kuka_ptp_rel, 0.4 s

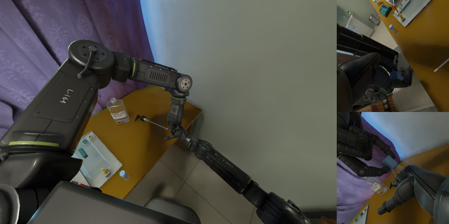R joints 26 22 -62 87 -31 11 152, 455 114 870, -19 98 -4, 98 19 -1, 29, tips 13 -12 103, 17 31 57, 5 29 56, -10 26 51, -19 32 45. L joints 103 19 -122 85 129 -78 -148, 470 70 926, 17 -22 -96, 94 -26 22, 18, tips 13 -24 104, 20 -54 105, 6 -55 105, -8 -35 47, -19 -35 43. Torso joints 729. Base. Head 14 49. Camera 130 20 1396, 64 16 -75, 25 -97 0

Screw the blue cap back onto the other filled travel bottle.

R: GRIP(31.9)
R: SET_ring({ring_x 0.3, ring_y -0.8, ring_z 1.0})
L: PTP_REL {A1 -0.20, A2 0.37, A3 -0.12, A4 -0.67, A5 2.06, A6 1.15, A7 7.36}
L: GRIP(19.6)
L: SET_thumb({thumb_x -1.3, thumb_y 17.7, thumb_z 5.0})
L: SET_index({index_x 1.4, index_y -9.5, index_z 2.3})
L: SET_middle({middle_x 0.0, middle_y -10.3, middle_z 3.4})
L: SET_ring({ring_x 0.1, ring_y 0.3, ring_z -0.6})
